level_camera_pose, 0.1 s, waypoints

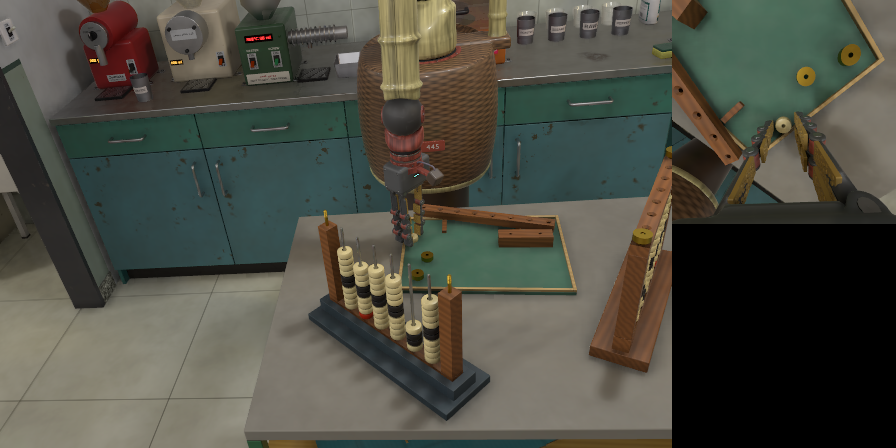R 74 746 1092, 0 100 1, -75 1 -67, 34. Base. Camera 781, -7 54 84, 99 12 0
R519686523500600501425501433034 B500500500

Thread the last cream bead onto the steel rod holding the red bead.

R519687523500600501424501435020 B500499500
